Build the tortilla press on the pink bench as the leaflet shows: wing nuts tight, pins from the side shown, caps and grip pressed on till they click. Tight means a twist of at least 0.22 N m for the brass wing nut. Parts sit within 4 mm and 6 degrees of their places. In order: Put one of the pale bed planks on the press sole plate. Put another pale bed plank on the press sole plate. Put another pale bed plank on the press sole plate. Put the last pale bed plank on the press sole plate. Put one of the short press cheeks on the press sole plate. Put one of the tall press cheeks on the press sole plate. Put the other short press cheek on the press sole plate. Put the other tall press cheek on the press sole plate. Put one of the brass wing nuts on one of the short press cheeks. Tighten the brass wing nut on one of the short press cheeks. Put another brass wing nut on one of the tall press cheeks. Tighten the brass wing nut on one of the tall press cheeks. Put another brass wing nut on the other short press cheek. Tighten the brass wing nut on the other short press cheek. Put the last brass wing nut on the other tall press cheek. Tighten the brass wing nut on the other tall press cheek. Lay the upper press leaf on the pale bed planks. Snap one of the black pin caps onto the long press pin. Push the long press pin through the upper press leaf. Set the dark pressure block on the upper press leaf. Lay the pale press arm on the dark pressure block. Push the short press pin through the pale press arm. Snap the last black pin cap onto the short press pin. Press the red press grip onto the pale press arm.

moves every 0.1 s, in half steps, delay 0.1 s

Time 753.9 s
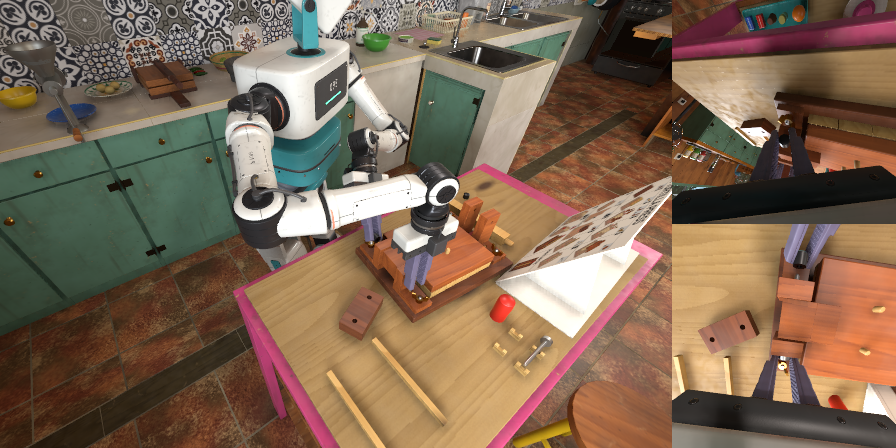C542 R548647363502600495588500548021e473585351 L529647398511566425581538545018e555631509

L494500501
L497500497
L501500493
L503500492
L505500491
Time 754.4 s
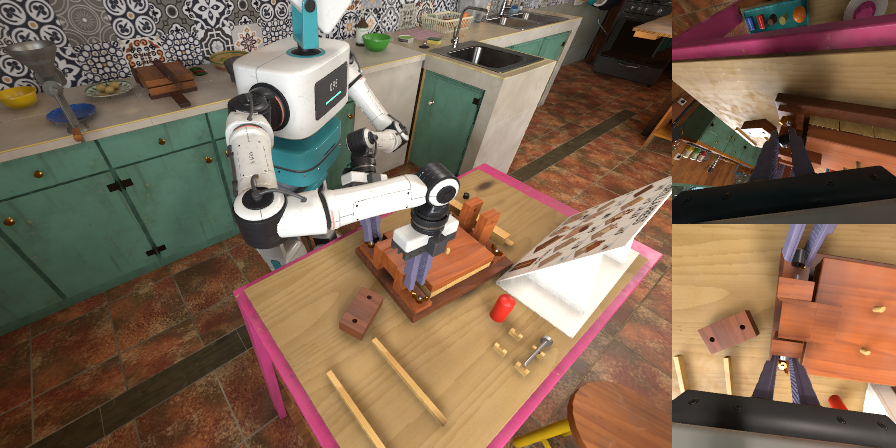C542 R548647363502600495588500548021e473585351 L528648398511566426581538545018e555631509

L507500486
L510500483
L502500499497500499500
hold
L497504499
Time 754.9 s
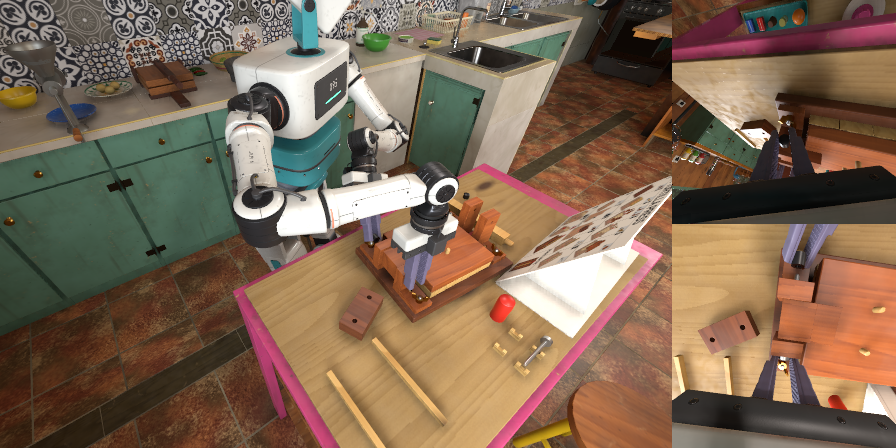C542 R548648364502600495588500548021e473585351 L528647398511566426581537546018e555631508

hold
hold
hold
L498500501
L497500503498500501500
hold
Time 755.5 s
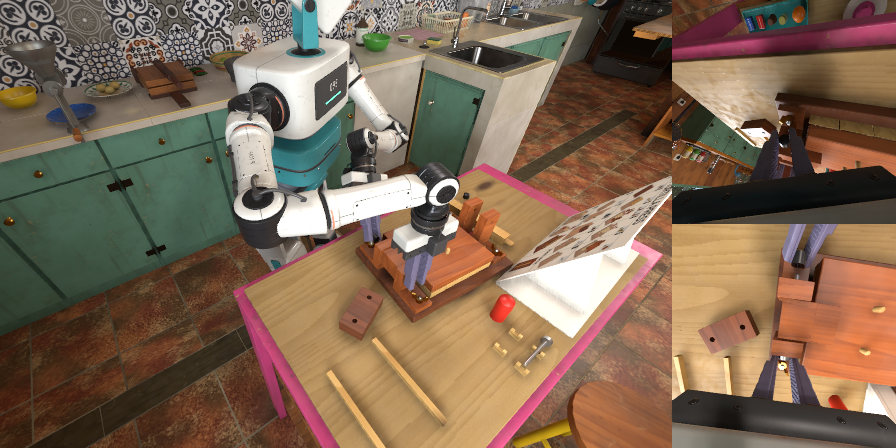C542 R548648363502600495588500548021e473585351 L528648398511566425581537545018e555631509

L499500503
hold
hold
hold
L500500500504500494500
L501500502509500485500
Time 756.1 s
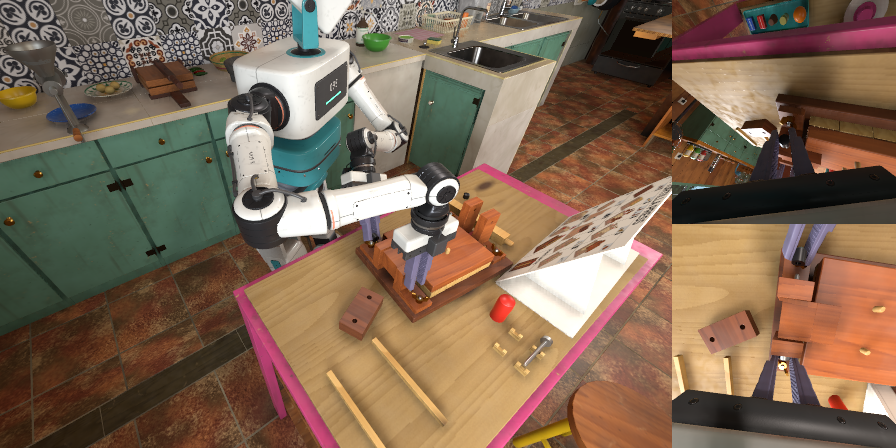C542 R548648363502600495588500548021e473585351 L528648399511565425581538545018e555632509

L501502502511500480500
L501502502514500476500
L503502503515500474500
L503500503516500473500
L502500504516500473500
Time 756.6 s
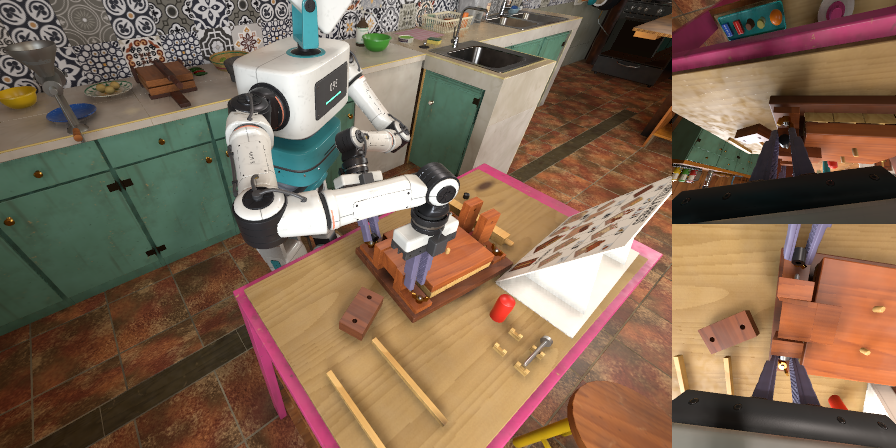C542 R548648363502600495588500548021e473585351 L528648399524569432586517548018e554627501

L501500502515500476500
L501500502513500479500
L501500502510500483500
L502500499506500489500
L502502499504500494500
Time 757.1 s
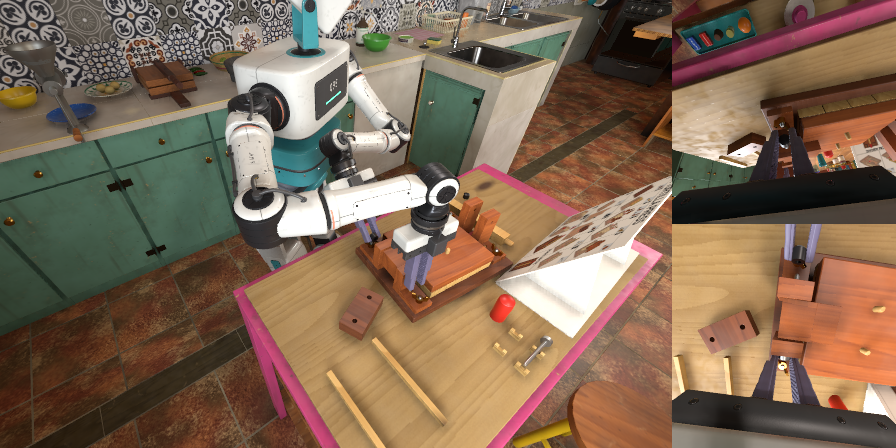C542 R548648363502600495588500548021e473585351 L528648400540570441587491548018e551622491

hold
hold
L501500497
hold
L500500500
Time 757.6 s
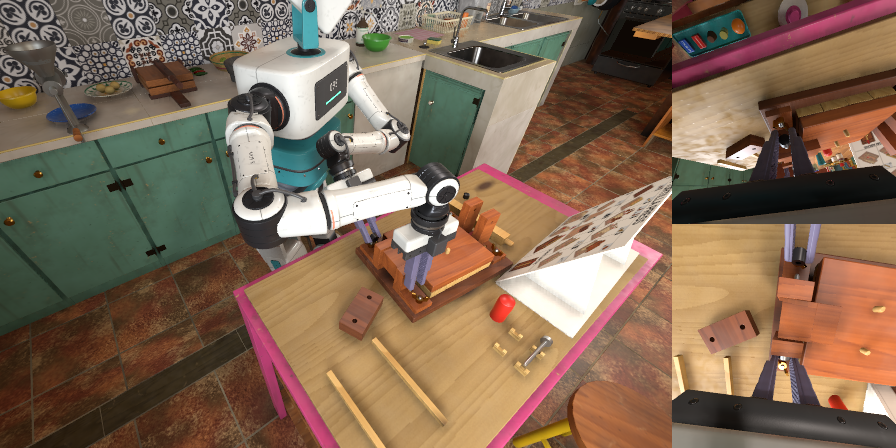C542 R548648363502600495588500548021e473585351 L529648399542570442587488548018e551621490

hold
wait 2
L501500497
L504500494
L506500493
L505500491499498498500
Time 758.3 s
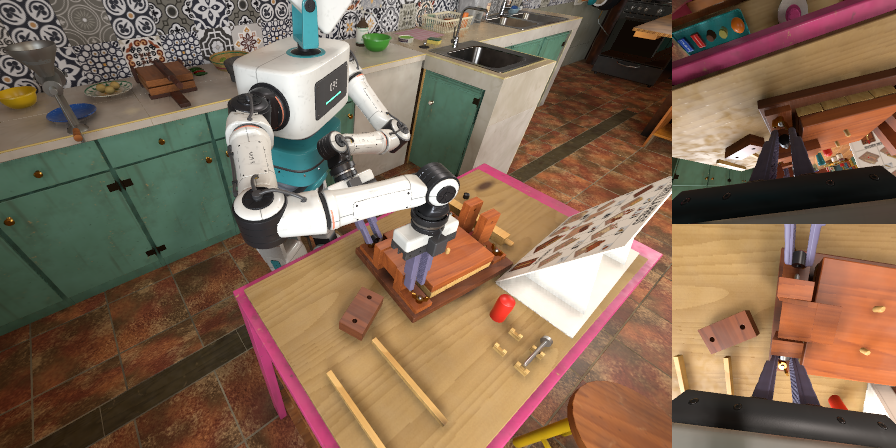C542 R548648363502600495588500548021e473585351 L529648399542570443587488548018e551621490

L505500491
L505500491500500500500e505492496
L505500491
L505500491
L505498491
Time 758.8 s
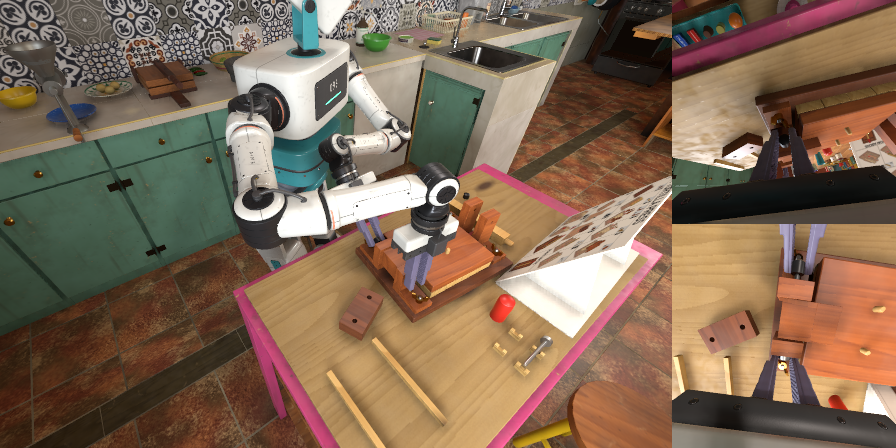C542 R548648363502600495588500548021e473585351 L531648396542570443586488549018e551620489

L505500491
L504500494
hold
hold
hold
R498500501 L501500497
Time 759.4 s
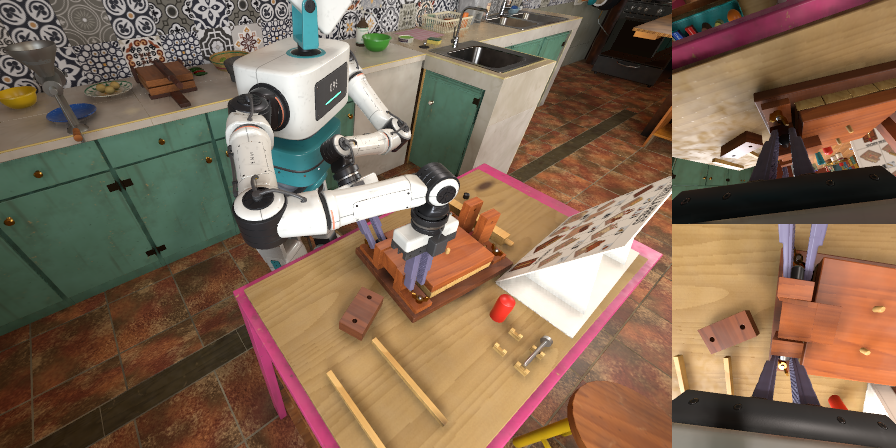C542 R548648363502600495588500548021e473585351 L532648395542570443586488549018e551619489

R499500503 L500500496
R497500503 L502500495e503492497
L504500494e507484497
R496500506 L505500491e509482496
R495500509 Le508484494
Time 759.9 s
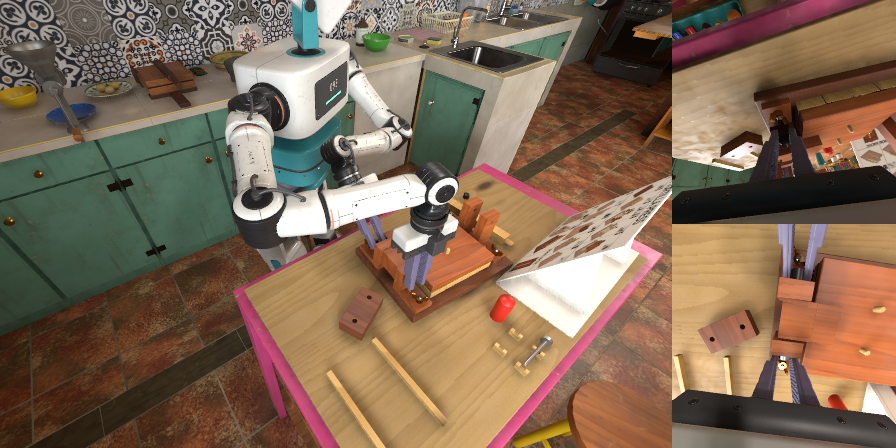C542 R548647363503600495588500548021e473585351 L532648394542571443586488549018e552618488

L505498491
L506498489
hold
hold
hold
R496502506 L503498497
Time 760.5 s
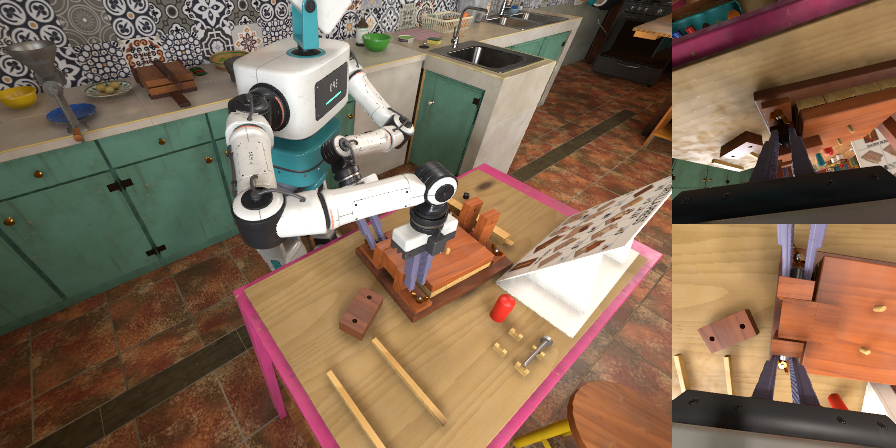C542 R548647363503600494588500548021e473585351 L532648394542571443586488549018e552615487

R499502503 L501498502
R498500501 L499500503
hold
hold
R499500498500500500511 L501500502500498500515
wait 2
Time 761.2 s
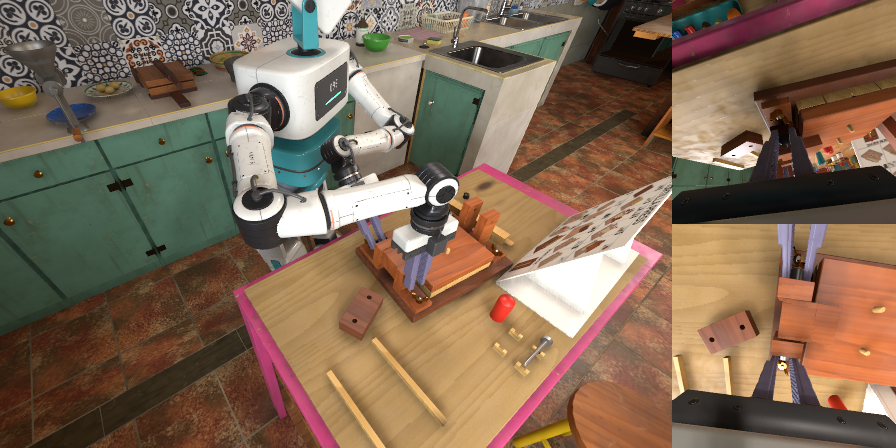C542 R548648364503600495588500548021e473585351 L532648394542570442587488549018e553616488

hold
hold
hold
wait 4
R501500502
hold
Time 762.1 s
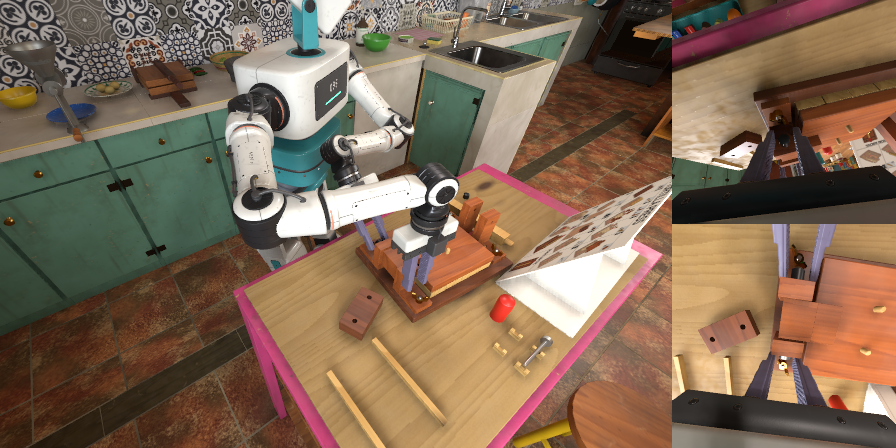C542 R548648363502600495588500548032e473585351 L532648394542570443586488549033e553616488

hold
hold
R500482500 L494482505
R500462500500502500540 L489462514
R495456494500510500540 L494456525500498504500
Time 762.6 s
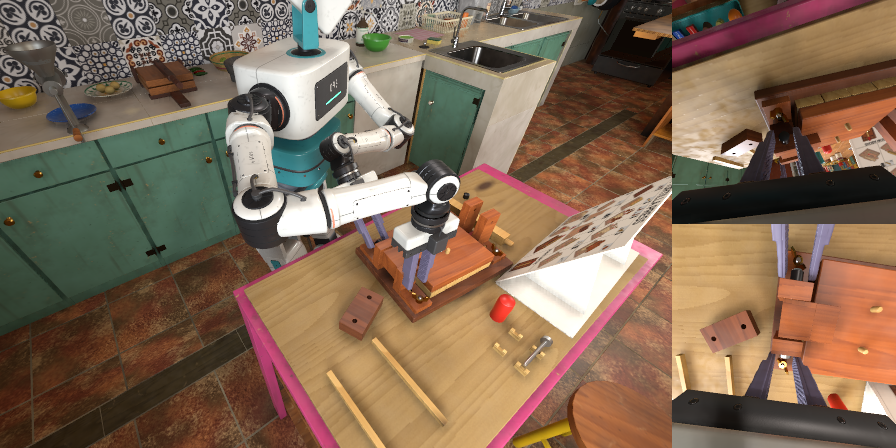C542 R548645363503600495588500548032e473585351 L531646395542570443586488549033e553616487

R488464483502522499540 L505460540502492510500
R475488463503540501540 L521470563504486518500e523502527
R459512448504556500540 L536482580503482523500e532512547
R445528450504564500519 L548490588504478524500e535516559
R434534464504564498500 L552494591506478524500e546496565
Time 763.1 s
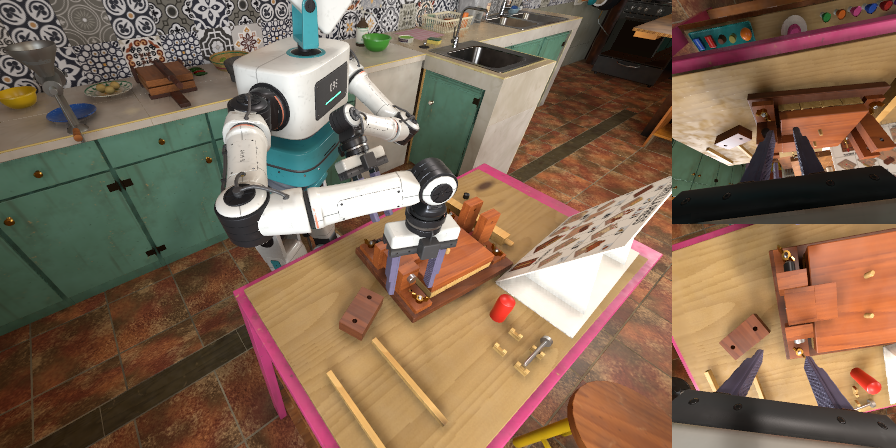C542 R541641355501600497599499514076e468583350 L536637411537577448581500558033e558616493

R428536482502564499500 L552496591505478522500e562468571
R427536498503562501500 L553496590505478522500e565452578
R435530507503552501500 L553494590507478521500e560446585
R449520509503542501500 L552494593508480518500e552438593
R467514508503530501500 L550494594508480518500e546432602
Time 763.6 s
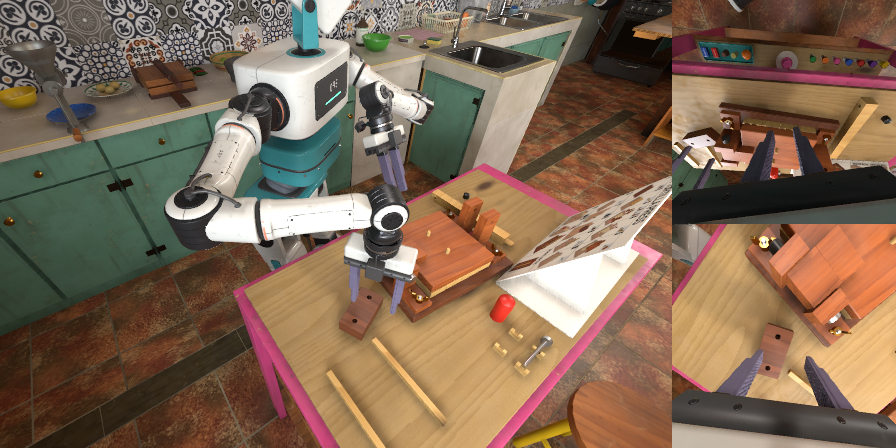C542 R522650352500600499591499459076e448583349 L550635436530586459567512573033e573608514

R481508506503516501500 L550494592506480519500e534432610
R491504504501508502500 L548494593506480517500e516456609
R496502502 L546494593507480516500e502480607
L544496594509480516500e492488600
L544496594508480514500
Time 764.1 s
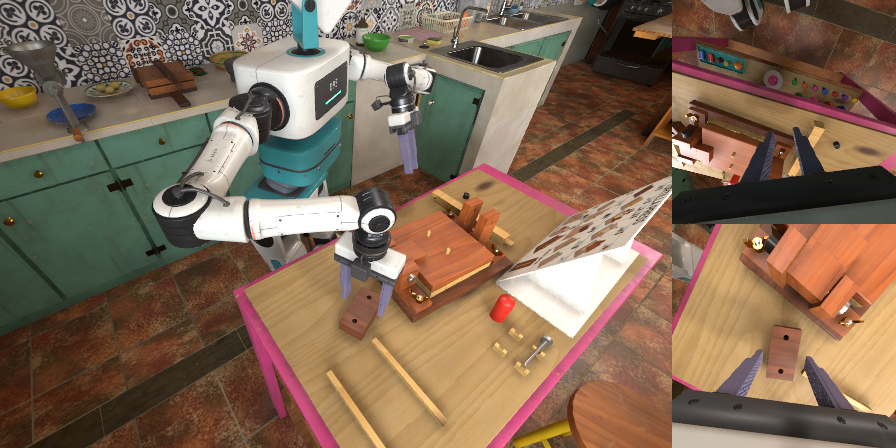C542 R519652353500600500586500448076e444583349 L563633461523592468550517585033e580595544

L541494596508480514500
L537494597508482514500
L535494598508482512500
L533494599509480511500
L531494598510478513500
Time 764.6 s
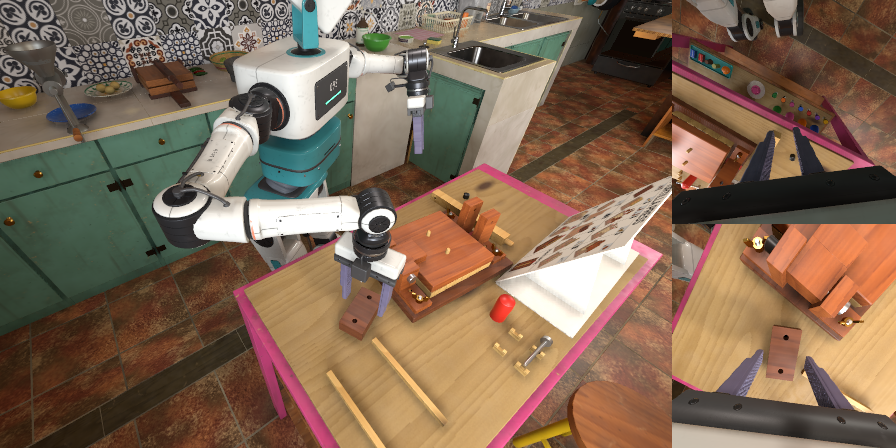C542 R519652353500600500586500449076e444583349 L574632488515596478532516593033e572591571

L529494599510478513500
L526494602511480510500
L524494603511480510500
L521492602512478512500
L521492600512476512500
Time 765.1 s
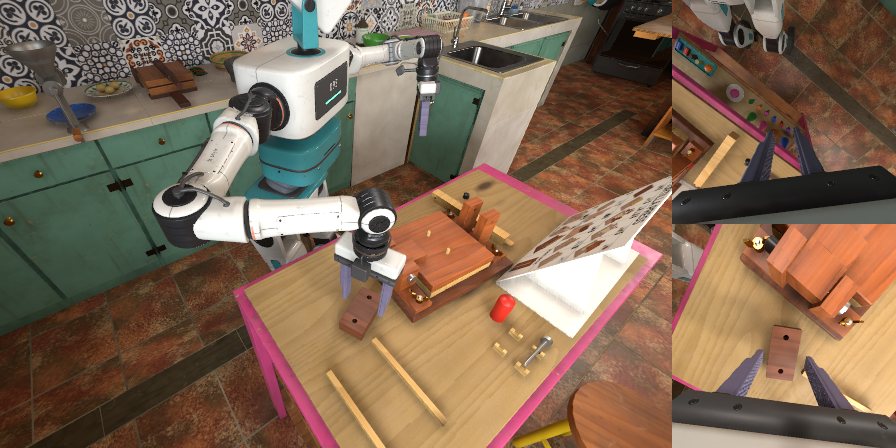C542 R519652353500600500586500449076e444583349 L581630516507599489511510599033e558585591

L519492592511478510500
L517494582510482509500
L512496562509486505500
L508496542508490503500
L503498523505494502500
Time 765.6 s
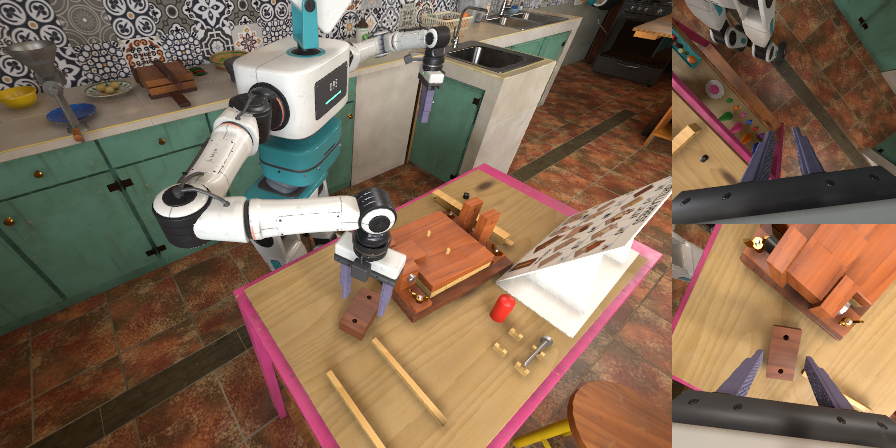C542 R519652353500600500586500449076e444583349 L585628538500600498493502600033e547580601

hold
hold
hold
R498516501500502500500
R496534502
R498540501
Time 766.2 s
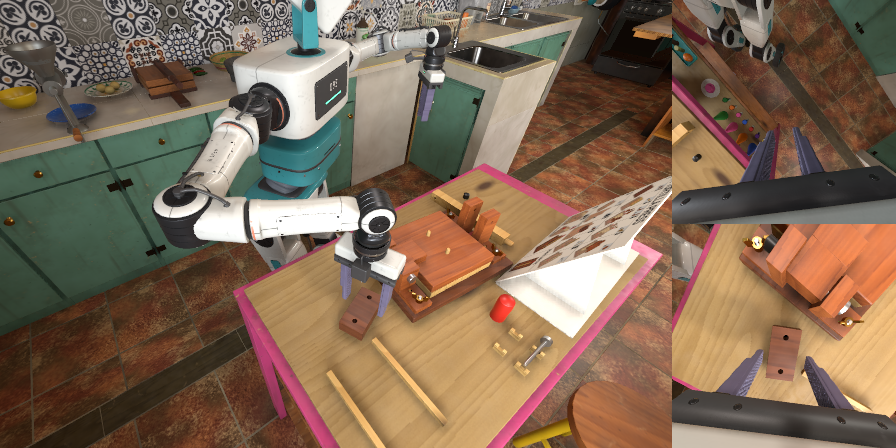C542 R519653354500600500585500448076e444583349 L586628540500600500491500600033e547580601

R498536501
R500532500
R500528500
R500516500
hold
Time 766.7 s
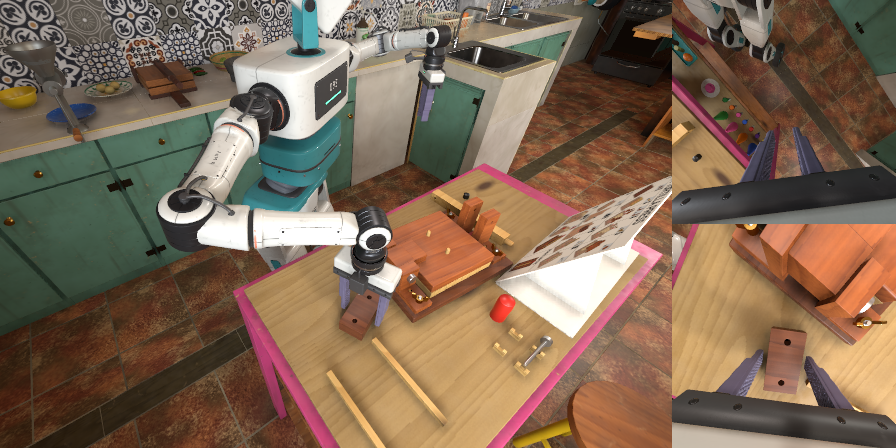C542 R518663354500600500585500448076e444585349 L586628540500600500491500600033e547580601

R500500500
R500500500502500499460
R500500500502500499460
R500500500500500500460
R500500500500500500460
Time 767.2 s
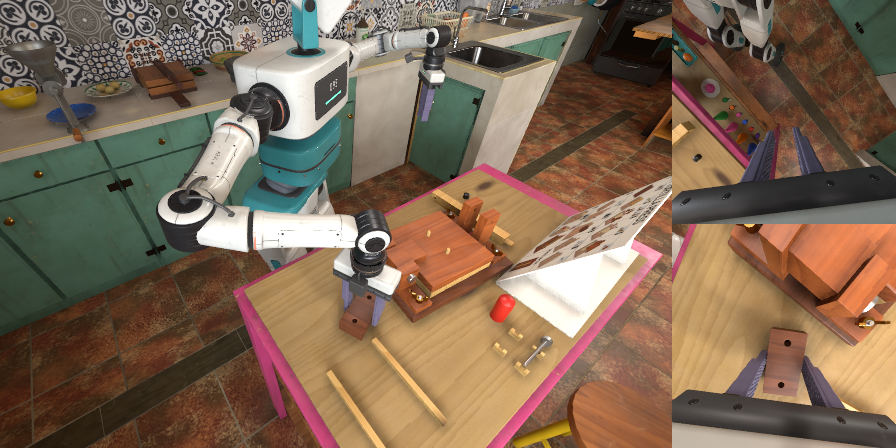C542 R518663354500600500585500448058e444585349 L586628540500600500491500600033e547580601

R500500500500500500490
R500500500500500500490
R500500500500500500490
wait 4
R500480500
R500456500
R500438500
R500426500
